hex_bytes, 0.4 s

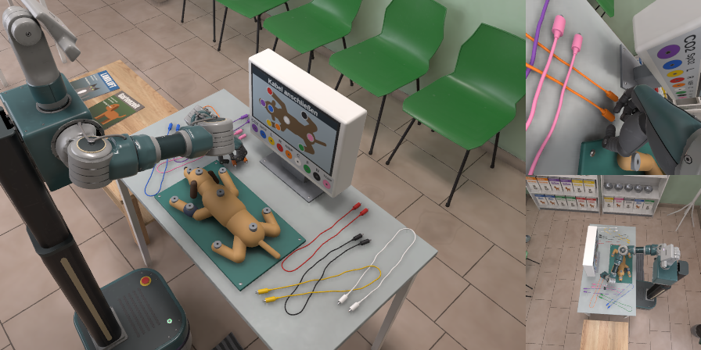R -103 1198 1150, 7 94 -35, 98 1 22, 13, tips 18 27 107, 17 66 108, 6 43 74, -10 40 66, -21 39 60. Base. Camera 1209, 0 74 67, 100 0 0

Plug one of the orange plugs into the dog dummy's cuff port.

8247F886F800800800DCC800800800800800800800800800800800800800800800800800800
